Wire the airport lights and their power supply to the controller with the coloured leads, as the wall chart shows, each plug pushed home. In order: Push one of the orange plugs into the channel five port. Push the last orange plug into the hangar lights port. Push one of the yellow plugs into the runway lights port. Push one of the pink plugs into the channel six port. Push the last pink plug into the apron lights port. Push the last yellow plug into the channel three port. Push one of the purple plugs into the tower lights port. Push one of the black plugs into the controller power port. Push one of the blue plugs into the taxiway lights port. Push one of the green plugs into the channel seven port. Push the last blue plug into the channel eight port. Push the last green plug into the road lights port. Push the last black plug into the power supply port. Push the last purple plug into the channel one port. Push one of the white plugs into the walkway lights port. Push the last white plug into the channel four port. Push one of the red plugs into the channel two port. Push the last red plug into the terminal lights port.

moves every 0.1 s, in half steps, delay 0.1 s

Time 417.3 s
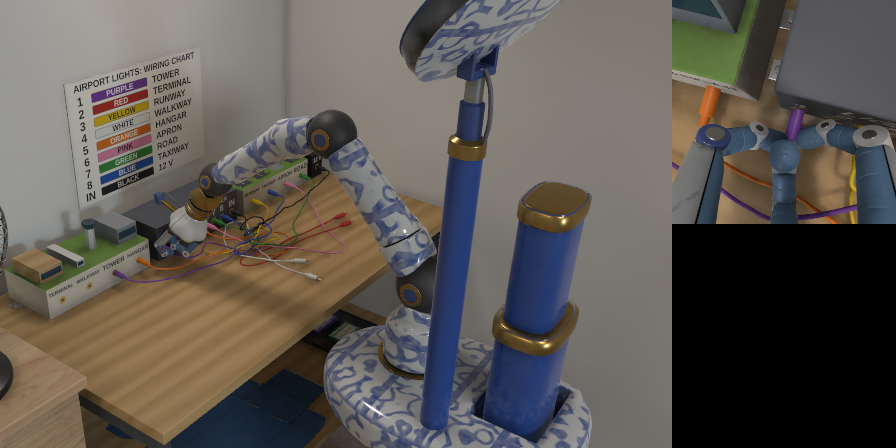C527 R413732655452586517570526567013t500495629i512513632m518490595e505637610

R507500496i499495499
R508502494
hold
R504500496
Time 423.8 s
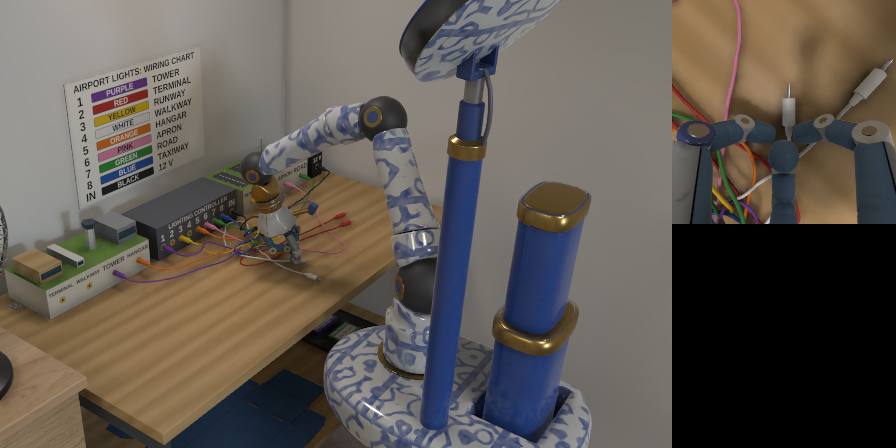C527 R483736660530595509461520410021t500482632i515509632m517490595e530635628

hold
hold
R500500500
hold
hold
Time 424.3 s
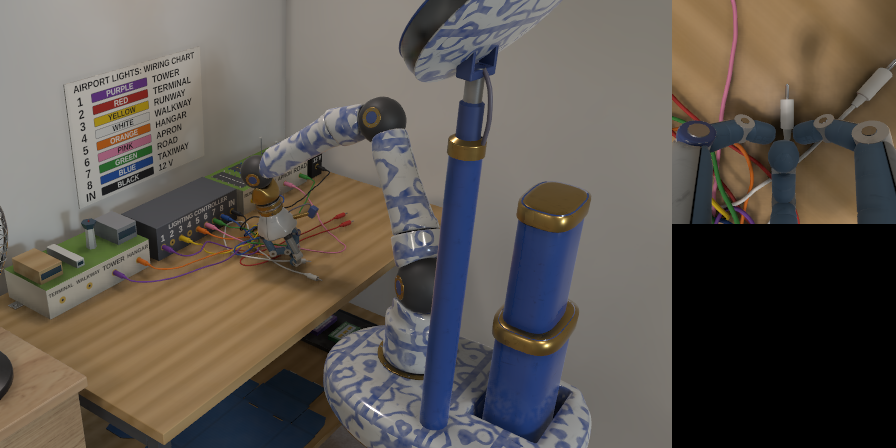C527 R483737659530595509461520410021t500482632i515509632m517490595e530636628

hold
R500502500
R500504500
R500504500
R500504500
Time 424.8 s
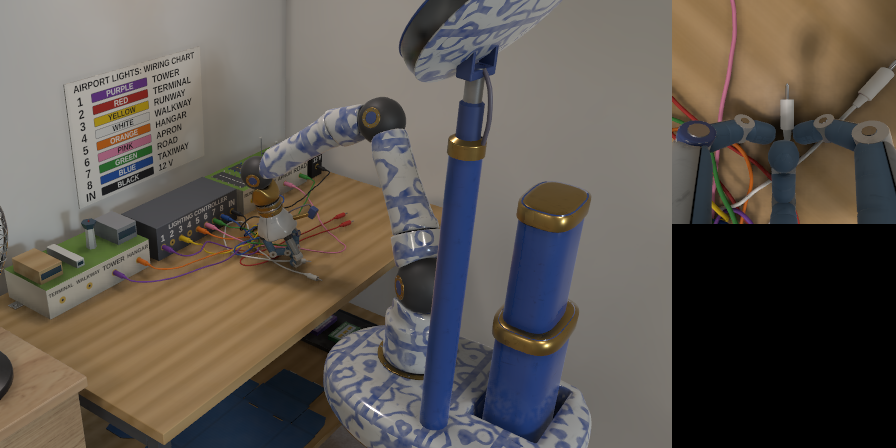C527 R483737659530595509461520410021t500482632i515509632m517490595e530636629

hold
R500502500
R500502500
R500504500
R500500500
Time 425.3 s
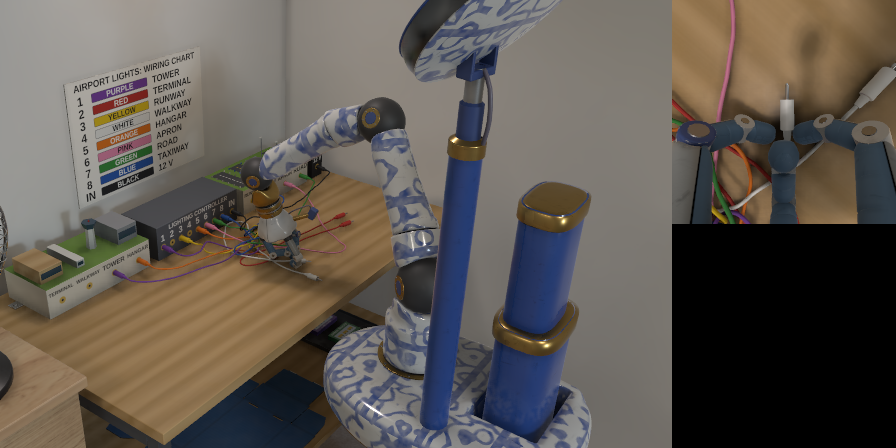C527 R483738659530595509461520410021t500482632i515509632m517490595e529636629

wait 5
R500498500
hold
hold
hold
Rt500502502i498499501
Ri497498499
Rt500505499
Rt500506498i496498498
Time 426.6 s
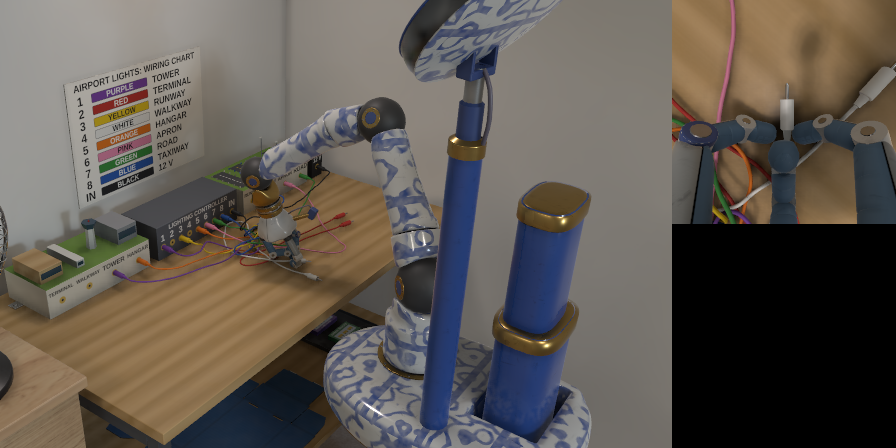C527 R483738659530595509461520410020t500484634i514508633m517490595e529636629

Rt500506497i497498498
Rt500506497i497498498
Rt500505498i497498499
Rt500506497i497498499
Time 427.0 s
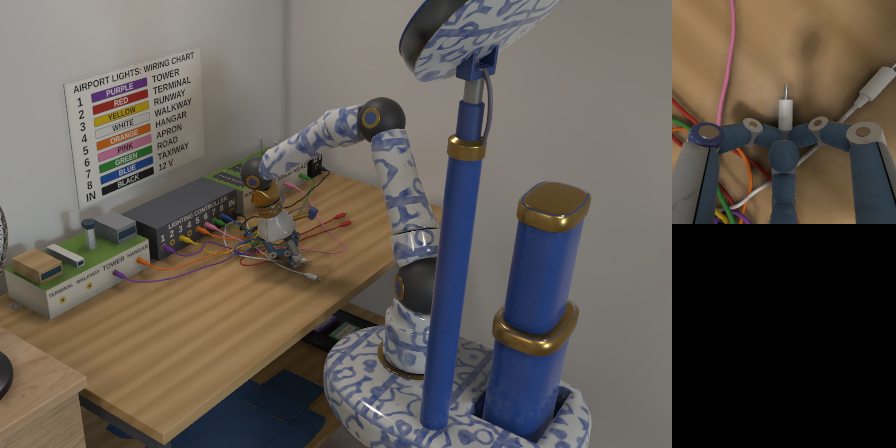C527 R483738659530595509461520410013t500490631i511506631m517490595e529636629

Rt500506497
Rt500506497
Rt500506497
hold
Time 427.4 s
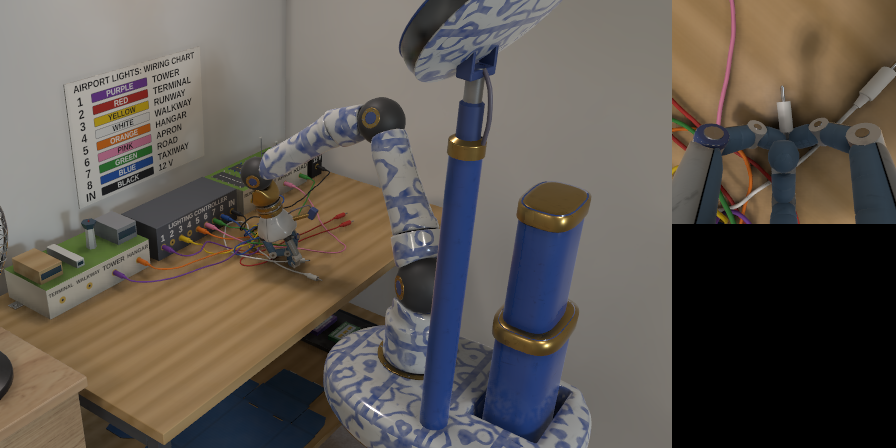C527 R483738659530595509461520410010t500494630i510508631m517490595e529636629

R499498499500502500500t500506497
R498490493497514500500
R496482487494530500500
R493476479493548499500
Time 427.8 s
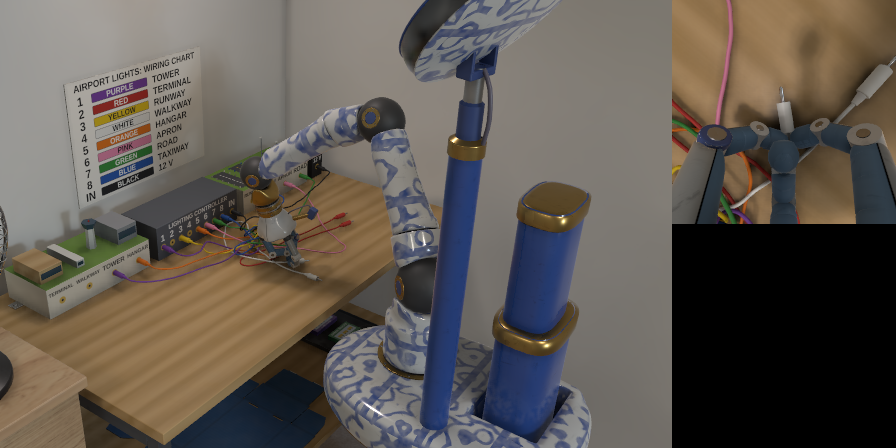C527 R483737659530595507458520412010t500496631i511509632m517490595e529636629

R487474471492564500500
R478478462494576500500
R472484457497582500500
R468490452497584500500
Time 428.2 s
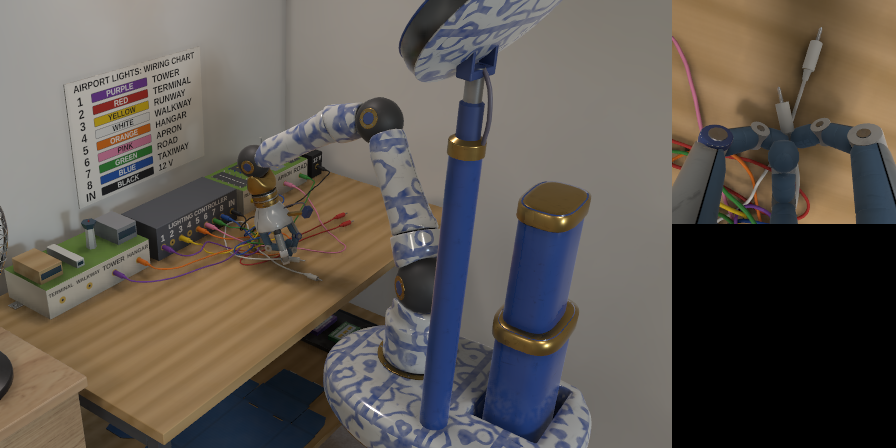C527 R480732653529595490424516437010t500496631i511509632m517490595e528636628

R462492450497586500500
R452494446497586500500
R442496442500586500500e493490485
R434496436500584500500
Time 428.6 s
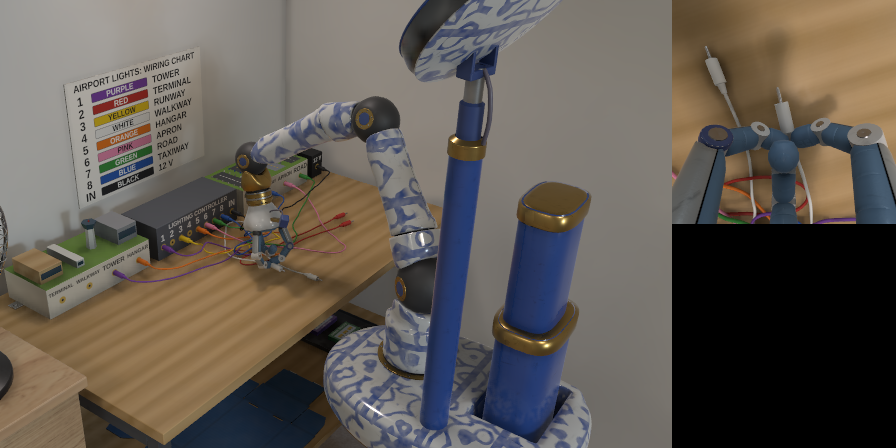C527 R472731642517595474402516492010t500496630i511509632m517490595e526634625

R427496435499582501500
R421496435499576501500
R418498435499566501500
R417498436500554500500
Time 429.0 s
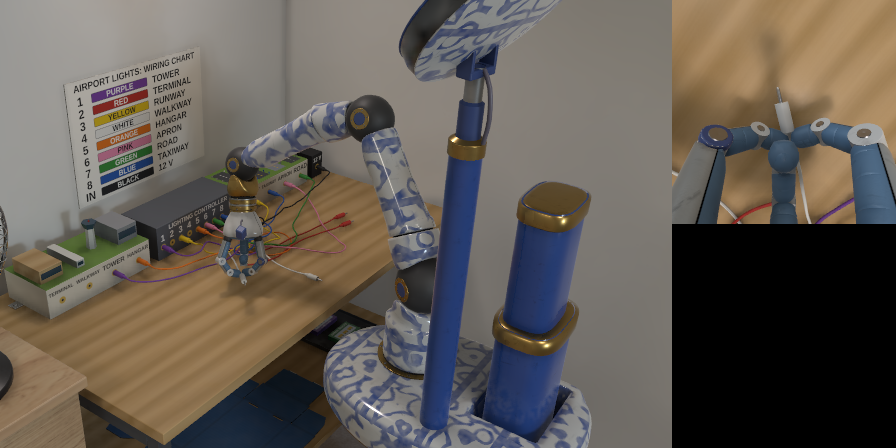C527 R456730628501595469413516548010t500496630i511509632m517490595e522632620

R415496438500544500500
R417496442500536503500
R420498445500530503500
R430498452501524501500
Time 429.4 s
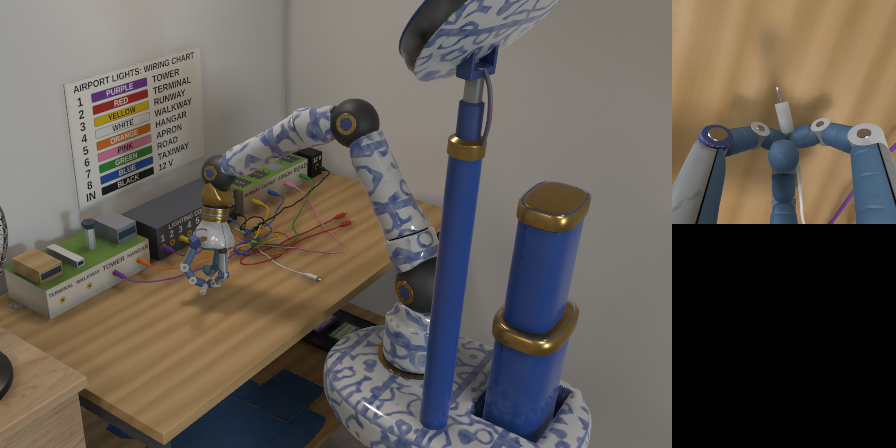C527 R439729616491595471434516574010t500496630i511509632m517490595e514633614

R443498461501518501500
R467498477500510503500
hold
hold
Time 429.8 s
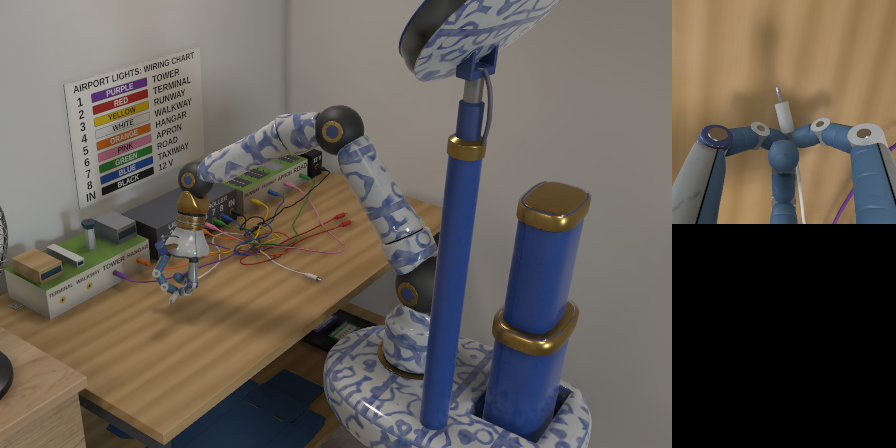C527 R427729608487595472445516582010t500496630i511509632m517490595e508635611

hold
hold
R487498490500508500500
R473498476500520500500
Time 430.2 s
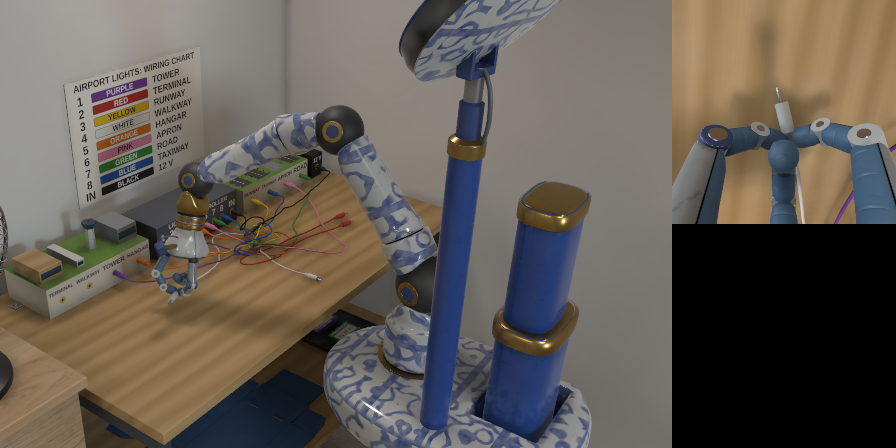C527 R427729607486595472445516582010t500496630i511509632m517490595e508635611

R457498461500532500500
R447498454500544500500
R438496454499560501500
R434496459500572503500
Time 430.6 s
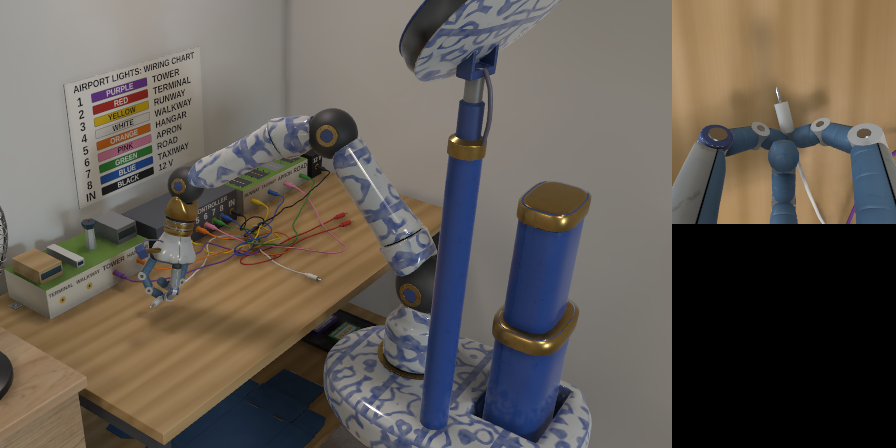C527 R419729601481595476464516592010t500496630i511509632m517490595e504635606

R442494471499578504500
R449496484499580507500
R455498498500582508500
R456500505500582508500
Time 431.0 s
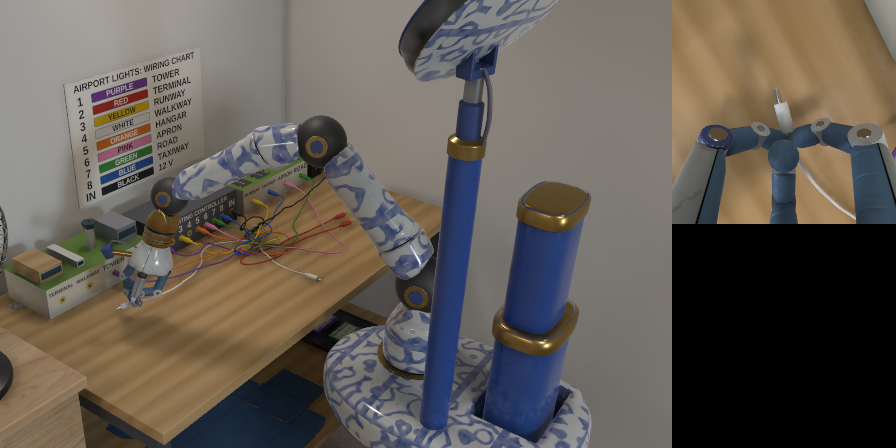C527 R406728595469594488516518597010t500496630i511509632m517490595e499635594

R456506516502580510500e475514442
R455510526503576511500
R458514532504568510500
R462514533506560508500
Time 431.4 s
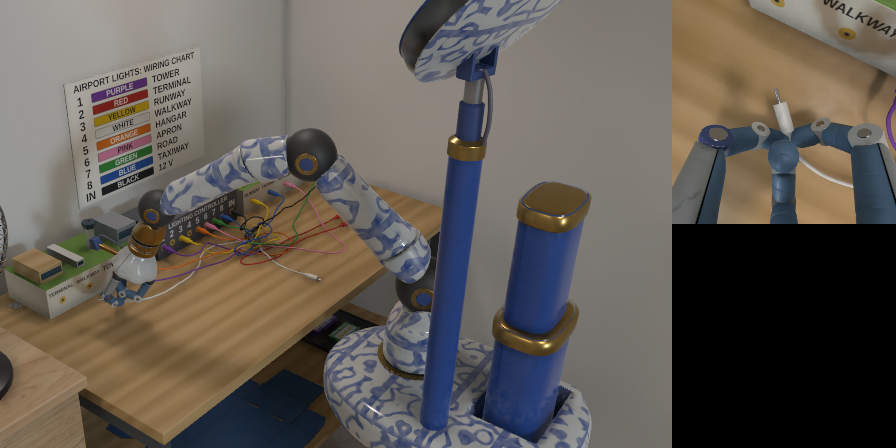C527 R396729598461592508564520574010t500496630i511509632m517490595e494637583

R469514532507548507500
R475510526506536506500
R486506514504522504500
hold
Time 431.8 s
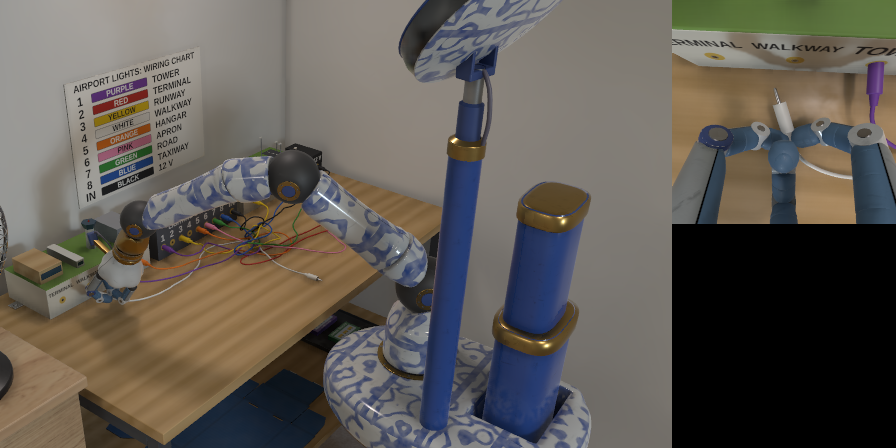C527 R390732605463590524585522548010t500496630i512509632m517490595e487645574

hold
hold
R497500506500506500500
R493500510500512500500
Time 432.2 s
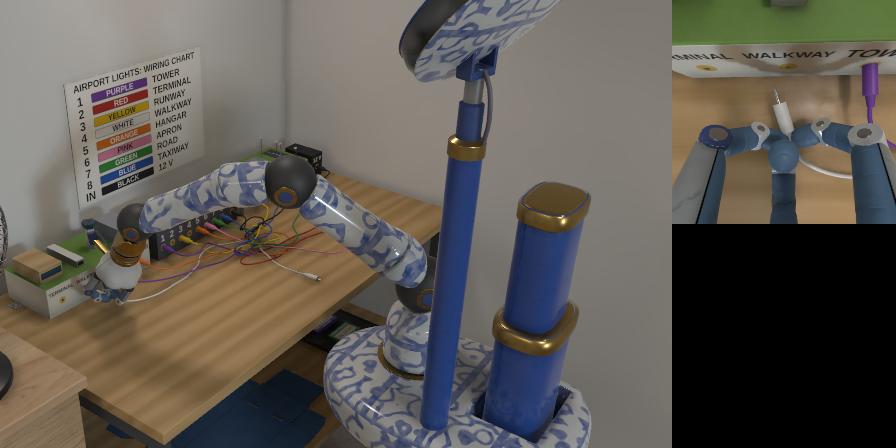C527 R389732605463589526587523545010t500496630i512509632m517490595e486645573

R492500511500516500500
R492500511500516500500
R492500509500514500500
R493500507500512500500
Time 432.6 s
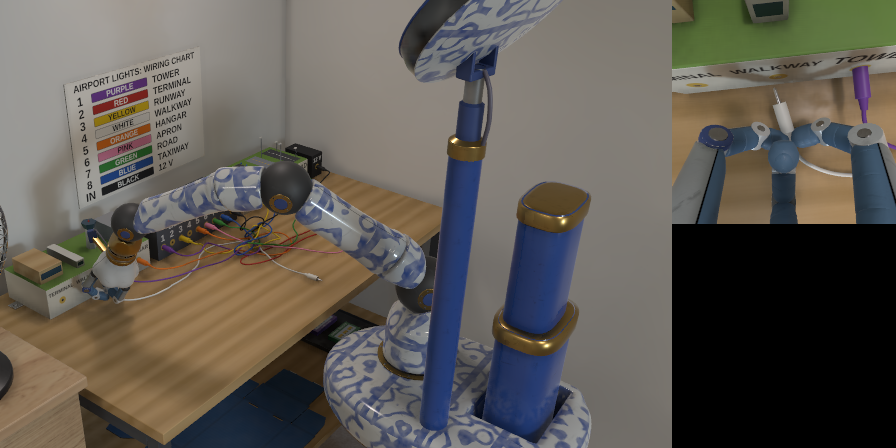C527 R388732608466589530591523536010t500496630i512509632m517490595e484648572

R493500507
R493500507501500501500
R493498504503488503500
R493494499504476504500
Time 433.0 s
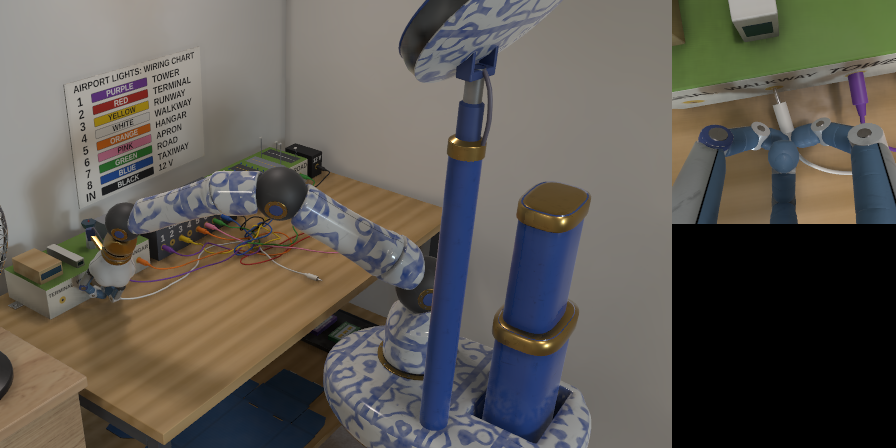C527 R386732609467589531592523531010t500496630i512509632m517490595e482651572

R494492497504470507500t500503498
R493494499504472507500
R494496500501482504500
hold
